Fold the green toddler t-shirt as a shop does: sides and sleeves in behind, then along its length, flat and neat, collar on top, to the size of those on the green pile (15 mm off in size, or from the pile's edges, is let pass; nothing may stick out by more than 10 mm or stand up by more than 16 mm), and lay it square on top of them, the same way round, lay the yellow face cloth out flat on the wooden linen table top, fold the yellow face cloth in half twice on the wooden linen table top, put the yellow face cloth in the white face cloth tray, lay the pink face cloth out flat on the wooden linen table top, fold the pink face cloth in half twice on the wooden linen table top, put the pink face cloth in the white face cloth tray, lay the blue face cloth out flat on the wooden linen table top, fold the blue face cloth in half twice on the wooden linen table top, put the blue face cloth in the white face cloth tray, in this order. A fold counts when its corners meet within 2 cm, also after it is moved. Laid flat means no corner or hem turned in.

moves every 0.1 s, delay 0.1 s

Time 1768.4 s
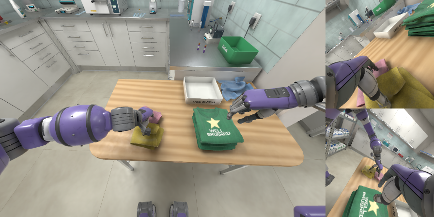C551 R555574299480598506406479526012t515528624i516567625m506544574r490540566e620531228 L475619321500600501463501407065t514507624i515397624m506457575r490460566e395561275 E500552

L493502494500515500500i500495497
L493502494500515500500
L493502493499515500500t499499500i500496498
L493501492499515500500i501496498
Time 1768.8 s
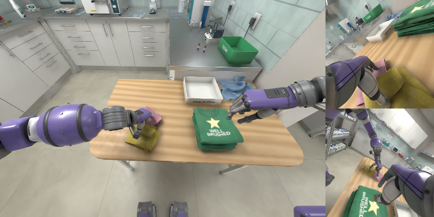C551 R555574299480598506406479526012t515528624i516567625m506544574r490540566e620531228 L473619318500600501445501417066t514506624i515395624m506457575r490460566e390557272 E500552

L493501492500515500500t500499500i501496498
L493501492500515500500t500499500i501496498e491486496
L493502492500516500500t500499501e492485497
L493502492500515500500t500499500i500497498
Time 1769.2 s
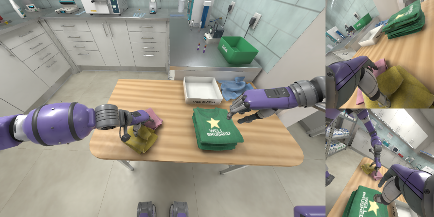C551 R555574300480598506406479526012t515528624i516567625m506544574r490540566e620531228 L471619315500600501429501430064t515504625i515394624m506457575r490460566e386552270 E500552

L493502491500515500500i500497498
L493501491500515500500i500497498
L493501491500515500500t500502500
L493502490500515500500
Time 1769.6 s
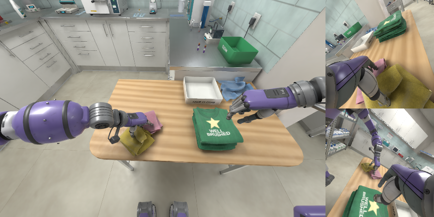C551 R555574300480598506406479526012t515528624i516567625m506544574r490540566e620531228 L468619312500600501416501446062t515502625i515394624m506457575r490460566e384547269 E500552

L493502490500514500500
L493502490499514500500t501501500
L494502490499514500500i501497498
L494502490500514500500i501497498
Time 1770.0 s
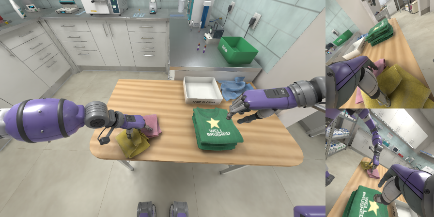C551 R555574300480598506406479526012t515528624i516567625m506544574r490540566e620531228 L466620308500600500407501464062t515502625i515395624m506457575r490460566e382543269 E500552

L494502490500513500500i501497498
L494502489499512500500i500497498
L494502490499511500500i500497498
L494502490500508500500i500497498
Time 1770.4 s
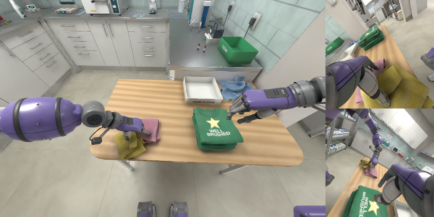C551 R555574300480598506406479526012t515528624i516567625m506544574r490540566e620531228 L464620304500600500402501482062t515502625i515395624m506457575r490460566e381541268 E500552

L495502490i501497498e496496496
L495502490t502502499i501497498
L495501491i501497498
L496501491i500497498
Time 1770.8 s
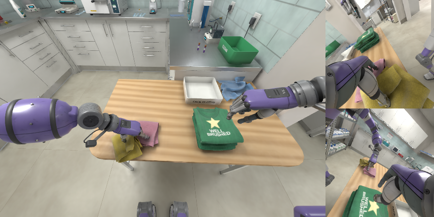C551 R555574299480598506406479526012t515528624i516567625m506544574r490540566e620531228 L462619300500600501401500485063t515503625i515395624m506457575r490460566e380540266 E500552

L496502491499501499500t502500500i500497498
L496502492i500497498
L496501493i501497498
L498498495i501497498
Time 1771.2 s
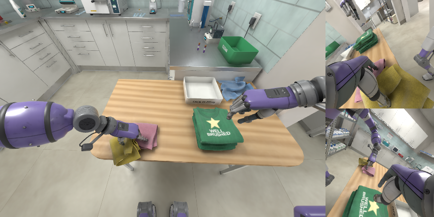C551 R555574299480598506406479526012t515528624i516567625m506544574r490540566e620531228 L461619298501600500401501486063t515504624i515395624m506457575r490460566e378540264 E500552

L499494497i501497498
L500488499i500497498
L500482500i500498499
L500479500t500502500i500502500
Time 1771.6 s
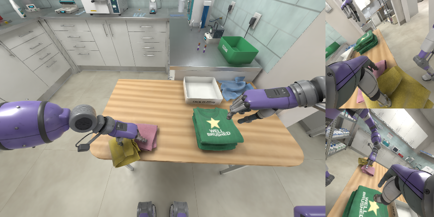C551 R555574299480598506406479526012t515528624i516567625m506544574r490540566e620531228 L460616297501600500401501486063t517504625i515396624m506457575r490460566e377539262 E500552

L500479500t499504500i500502501
L500485500
Lt499502500i500499500
hold
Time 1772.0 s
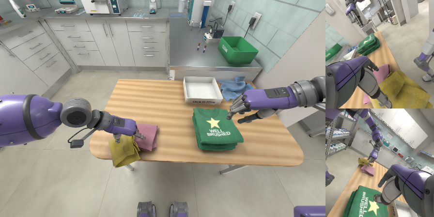C551 R555574299480598506406479526012t515528624i516567625m506544574r490540566e620531228 L460609297501600500401501486065t516508624i515399625m506457575r490460566e376536260 E500552

hold
L500500501
L501500501
L501500502 B498501500
L502500503
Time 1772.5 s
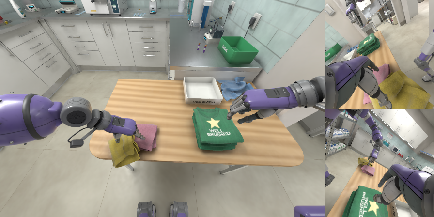C551 R555574299480598506406479526012t515528624i516567625m506544574r490540566e620531228 L460609297501600500401501486065t515508624i515400626m506457575r490460566e376536261 E500552

L502500503 B497502500
L502500504 B496503500
L503500505 B495504500
L503500505 B494504500
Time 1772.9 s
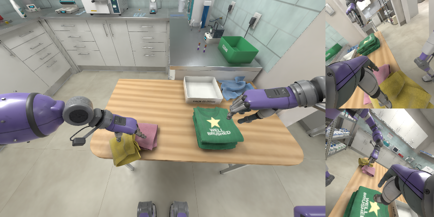C551 R555574299480598506406479526012t515528624i516567625m506544574r490540566e620531227 L461609298501600500401501486065t515508624i515400626m506457575r490460566e377536262 E500552

L504500506 B494504500
L505500508 B493504500
L505500508 B492505500
L505500508 B491505500
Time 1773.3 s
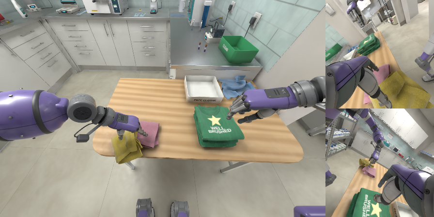C551 R555574299480598506406479526012t515528624i516567625m506544574r490540566e620531228 L463609301501600500401501486065t515508624i515400626m506457575r490460566e378536265 E500552

L505500509 B491506500
L506500510 B491506500
L507500511e507498511 B490507500
L507500511 B489507500
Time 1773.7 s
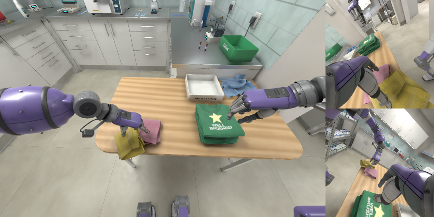C551 R555574299480598506406479526012t515528624i516567625m506544574r490540566e620531228 L465609304501600500401501486065t515508624i515400626m506457575r490460566e380537268 E500552

L508500511 B488508500
L508500511 B488508500
L508500513 B487508500
L508500514 B487508500
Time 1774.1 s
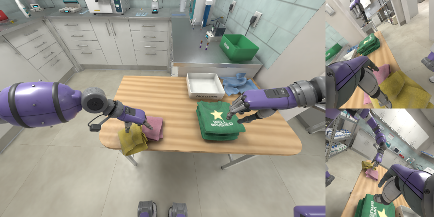C551 R555574300480598506406479526012t515528624i516567625m506544574r490540566e620531227 L469609310501600500401501486065t515508624i515400626m506457575r490460566e384537273 E500552

L509500513 B487509500
L509500514 B486509500
L508500514 B486509500
L509500515 B485509500
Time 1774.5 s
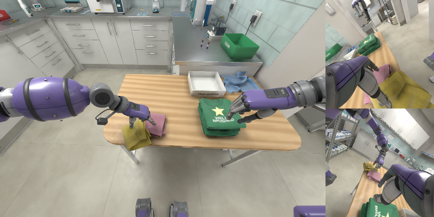C551 R555574300480598506406479526012t515528624i516567625m506544574r490540566e620531228 L472609315501600500401501486065t515508624i515400626m506457575r490460566e387538277 E500552

L510500515 B485510500
L510500516 B485510500
L510500515 B485510500
L510500516e512498512 B485510500
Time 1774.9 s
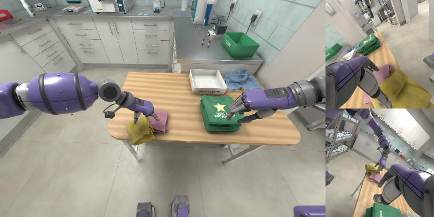C551 R555574300480598506406479526012t515528624i516567625m506544574r490540566e620531228 L476609321501600500401501486065t515508624i515400626m506457575r490460566e392539282 E500552

L510500516 B484510500
L510499516 B484510500
L510500515 B484510500
L509500515 B485510500
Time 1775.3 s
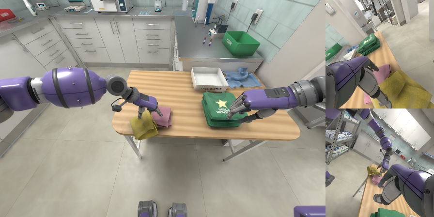C551 R555574299480598506406479526012t515528624i516567625m506544574r490540566e620531228 L480609327501600500401501486065t515508624i515400626m506457575r490460566e397539286 E500552

L510501516 B485510500
L510500516 B484510500
L510500515 B484510500
L509499514 B485510500
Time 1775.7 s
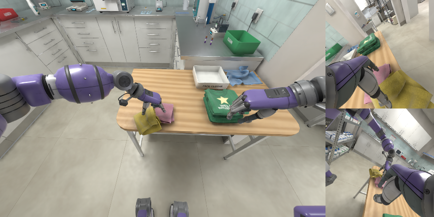C551 R555574299480598506406479526012t515528624i516567625m506544574r490540566e620531227 L484609334501600500401501486065t515508624i515400626m506457575r490460566e403540290 E500552

L510500515 B486510500
L509500515 B486509500
L510500515 B486509500
L509500513 B486509500
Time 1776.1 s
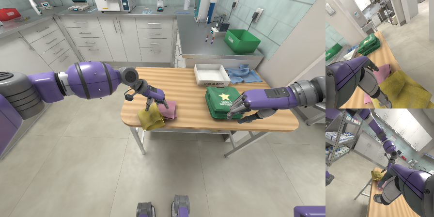C551 R555574299480598506406479526012t515528624i516567625m506544574r490540566e620531227 L488609340501600500401501486065t515508624i515400626m506457575r490460566e410542293 E500552

L509500513 B486509499
L508500513 B487509500
L508500513 B488508500
L507500513e514498506 B488508500
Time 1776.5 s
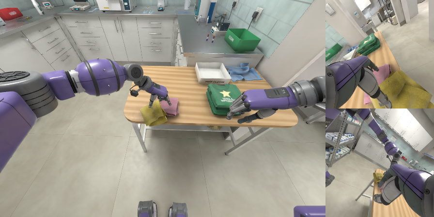C551 R555574299480598506406479526012t515528624i516567625m506544574r490540566e620531227 L492609346501600500401501486065t515508624i515400626m506457575r490460566e416543296 E500552

L507500512 B488507500
L508499511 B489507500
L507501510 B490507500
L507500510 B490507500
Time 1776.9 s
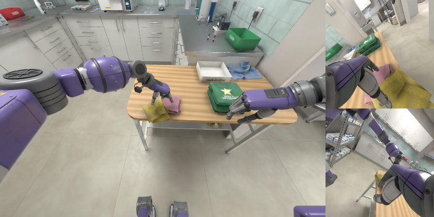C551 R555574300480598506406479526012t515528624i516567625m506544574r490540566e620531227 L495609351501600500401501486065t515508624i515400626m506457575r490460566e421544299 E500552

L505500509 B491506500
L505500509 B491505500
L505500508 B492505500
L505500508 B493504500
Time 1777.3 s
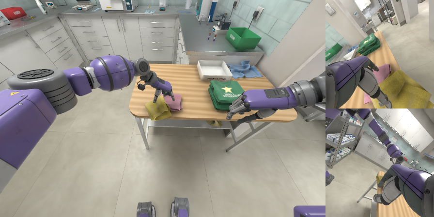C551 R555574300480598506406479526012t515528624i516567625m506544574r490540566e621531228 L497609354501600500401501486065t515508624i515400626m506457575r490460566e425544300 E500552

L504500506 B494504500
L503500506 B495504500
L504500505 B495503500
L503500504 B496503500
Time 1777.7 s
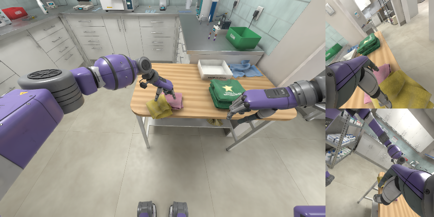C551 R555574300480598506406479526012t515528624i516567625m506544574r490540566e620531227 L499609357501600500401501486065t515508624i515400626m506457575r490460566e430545301 E500552

L502500503 B497502500
L502500502 B498502500
L501500502 B498501500
hold
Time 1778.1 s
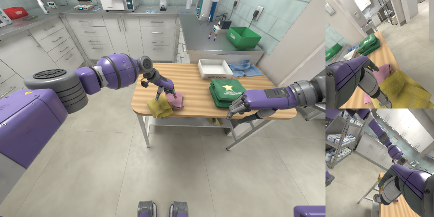C551 R555574300480598506406479526012t515528624i516567625m506544574r490540566e620531228 L499609358501600500401501486065t515508624i515400626m506457575r490460566e431545301 E500552

hold
hold
hold
hold
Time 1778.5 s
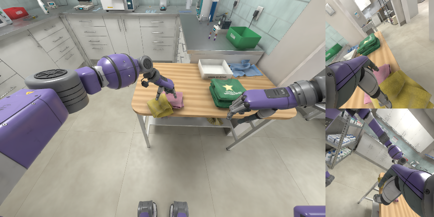C551 R555574300480598506406479526012t515528624i516567625m506544574r490540566e620531228 L500609358501600500401501486065t515508624i515400626m506457575r490460566e431545301 E500552

hold
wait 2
R498500500500499500500
R497500499501498501500
R495500499501496501500
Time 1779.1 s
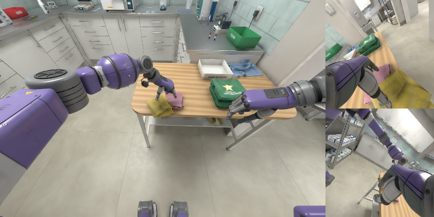C551 R554574299479598506405479524012t515528624i516566625m506544574r490540566e620531228 L500609358501600500401501486065t515508624i515400626m506457575r490460566e431545301 E500552

R493500499502495501500
R491500499502494502500
R489500498502494503500
R487500498503493503500
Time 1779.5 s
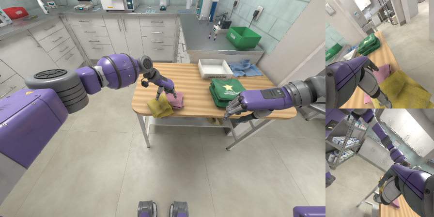C551 R551574299477597507404476517012t515528624i516566625m506544574r490540566e620530230 L500609358501600500401501486065t515508624i515400626m506457575r490460566e431545301 E500552

R485500498503492503500
R482500498504490504500
R480500497504490506500
R477500497504490507500e498498515 Le500499500
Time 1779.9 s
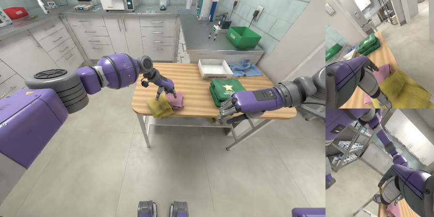C551 R545574298471595508404471504012t515528624i516566625m506544574r490540566e620527234 L500609358501600500401501486065t515508624i515400626m506457575r490460566e431545301 E500552

R474500497504489508500e496501518
R470501496505488510500e496503520
R468501496505489511500e496506519
R468500495505490512500e495510519
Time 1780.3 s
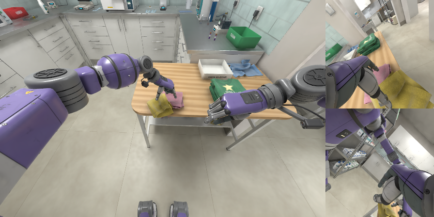C551 R533574297459591509409460487012t515528624i516566625m506544574r490540566e619527241 L500609358501600500401501486065t515508624i515400626m506457575r490460566e431545301 E500552

R466499493504491514500e494513520
R465498494504492516500e494515519
R464498494504494517500e493519518
R463496494505495518500e492522517
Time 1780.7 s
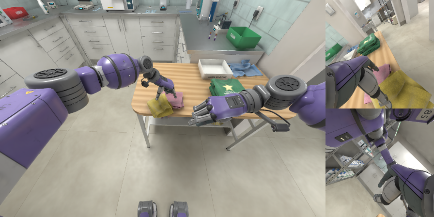C551 R518573295441580508421444474012t515528624i516566625m506544574r490540566e617531249 L500609358501600500401501486065t515508624i515400626m506457575r490460566e431545301 E500552

R464494494504497519500e492525514
R466493495504500519500e491529510
R468493496503502520500e490533507
R471491498502504520500e489535503
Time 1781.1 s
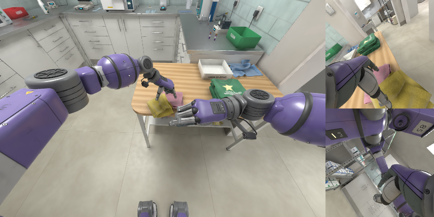C551 R503570293422561511439428468012t515528624i516566625m506544574r490540566e613542256 L500609358501600500401501486065t515508624i515400626m506457575r490460566e432545301 E500552

R474490500501507521500e488538499
R479489502500509520500e488538493
R483489504500512519500e487539488
R489490507499514518500
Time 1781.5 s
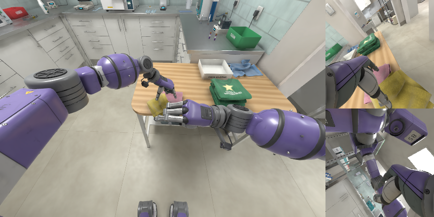C551 R492564294409534522461412473012t515528624i516566625m506544574r490540566e607560254 L500609358501600500401501486065t515508624i515400626m506457575r490460566e431545301 E500552

R494492508497515517500
R499494510496516515500
R504498512496518513500
R509502513495519511500e487528467
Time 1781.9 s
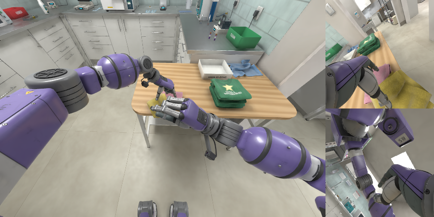C551 R491561298409518538474405483012t515528624i516566625m506544574r490540566e603571247 L500609358501600500401501486065t515508624i515400626m506457575r490460566e431545301 E500552

R514506514493520509500e487525464
R517510514493520507500e487521463
R520514513492520505500e486519460
R522517511492520503500e487514459
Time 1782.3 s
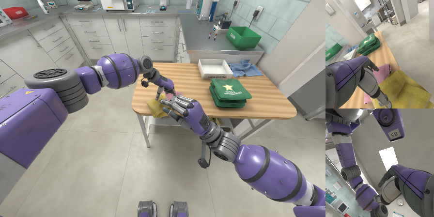C551 R497563304421512560483401498012t515528624i516566625m506544574r490540566e598581234 L500609358501600500401501486065t515508624i515400626m506457575r490460566e431545301 E500552

R524520509491519501500e487511459
R525521506491518500500e488507460
R526523504491516498500e488505462
R526523501491515497500e489502463
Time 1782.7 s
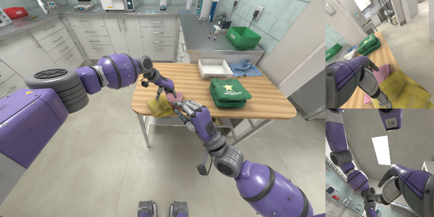C551 R508572308439520576486402515012t515528624i516566625m506544574r490540566e593585218 L500609358501600500401501486065t515508624i515400626m506457575r490460566e431545301 E500552

R525523499492514497500e489500467
R524522497492513497500e489497469
R522521496493511497500e490496472
R520519496493510497500e491496475
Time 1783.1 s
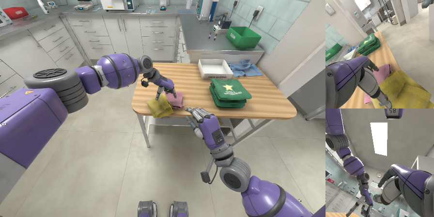C551 R519581308455532583486405529012t515528624i516566625m506544574r490540566e589585204 L500609358501600500401501486065t515508624i515400626m506457575r490460566e431545301 E500552

R518517495494508496500e492496478
R515514495495507497500e493496482
R512512495495506497500e495496485
R510509496496504498500e496497488
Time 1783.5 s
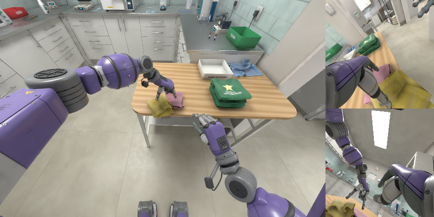C551 R526588306466540585486408538012t515528624i516566625m506544574r490540566e587583195 L500609358501600500401501486065t515508624i515400626m506457575r490460566e431545301 E500552

R507506497497503498500e497498491
Re498499495
R501501499
hold
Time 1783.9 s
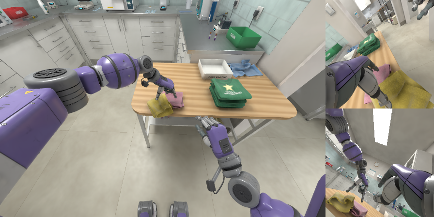C551 R529590305470544585485410541012t515528624i516566625m506544574r490540566e586582191 L500609358501600500401501486065t515508624i515400626m506457575r490460566e431545301 E500552

hold
hold
R496505504
R493511508
R490517512501501501500
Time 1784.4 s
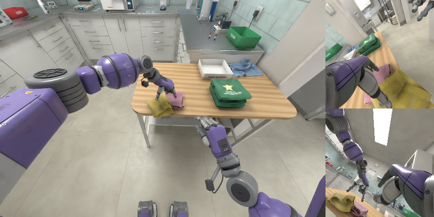C551 R527593306470544585485410541012t515528624i516566625m506544574r490540566e584584193 L500609358501600500401501486065t515508624i515400626m506457575r490460566e431545301 E500552

R488520514
R485523516501501500500
R485524517501501500500
R485524517
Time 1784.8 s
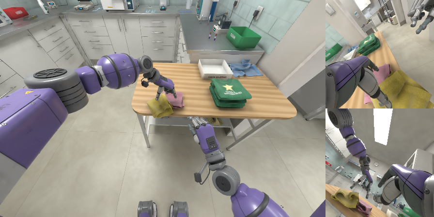C551 R523600312471542586486409540012t515528624i516566625m506544574r490540566e581589198 L500609358501600500401501486065t515508624i515400626m506457575r490460566e431545301 E500552

R485524517501500501500
R485523516
R486522514501501500500
R488519512
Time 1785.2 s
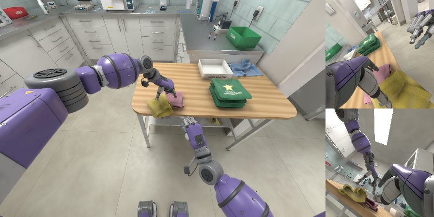C551 R516611319471540587487409538012t515528624i516566625m506544574r490540566e574596209 L500609358501600500401501486065t515508624i515400626m506457575r490460566e431545301 E500552

R491515510
R495508506
R498503502
hold
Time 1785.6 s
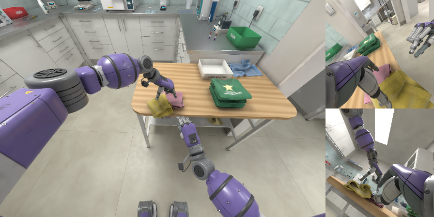C551 R514615322472540587487408538012t515528624i516566625m506544574r490540566e572598213 L500609358501600500401501486065t515508624i515400626m506457575r490460566e431545301 E500552

hold
R500502497 L498502503t500499500
R499505494501500501500 L497505506m500500499r500500499
R498507492502500501500 L496506507t500497500i500502500m500500499
R498506492 L496506507t500499500i499500500
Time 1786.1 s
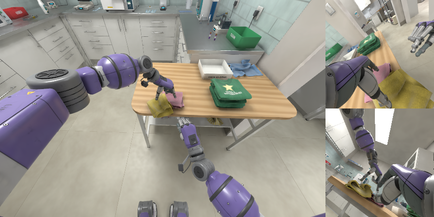C551 R513616321471540587488408538012t515528624i516566625m506544574r490540566e572598212 L499610359501600500401501486064t515507625i515400626m506457574r490460566e432545301 E500552

R499505492501500500500 L496505507t500499500m500500501
R498506492501500500500 L496506506t500498500i500499499m500500501r500500501
R498506492502500501500 L497509505
R498506492 L499512502i500502500
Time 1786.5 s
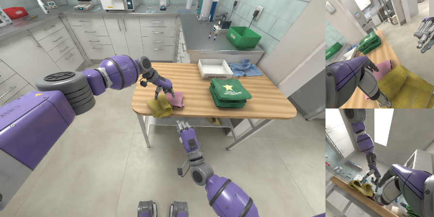C551 R512618317471538588488407536012t515528624i516566625m506544574r490540566e572597211 L497612362501600500401501486060t516504625i515402626m506457575r490460566e436548301 E500552

R499506492501500501500 L500513500500500501500t500499500i500499500m500500499r500500499
R498506492502500500500 L500513500i500501500m500500499r500500499
R498506492502501500500 L500510500i500501500
R498505493 L501507500m500500499
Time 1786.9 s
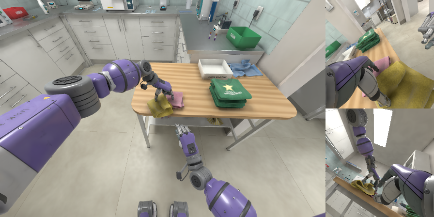C551 R512620314471536589489407534012t515528624i516566625m506544574r490540566e572597211 L497617363501600500401501486058t516503625i515402626m506457574r490460566e438550301 E500552

R499503496 L500505500r500500499
L500504500m500500499
R500501500 L499503498t500499500
L499502495
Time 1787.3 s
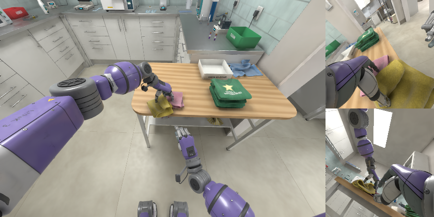C551 R511622312472535589490406533012t515528624i516566625m506544574r490540566e571597210 L497619363501600500401501486058t515503625i515403626m506457573r490460565e440551301 E500552

L499502493t500499500
L500502492t501501500m500500502r500500502
L500502492t501501500
L500502493500500500500i501501500r500500501
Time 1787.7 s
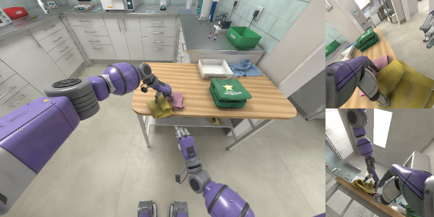C551 R511622312472535589490406533012t515528624i516566625m506544574r490540566e571597210 L497619360501600500401501486058t514503624i514403625m506457574r490460566e435551300 E500552

L500502493
L500502492
L500502492t502500500i501501500
L499501492
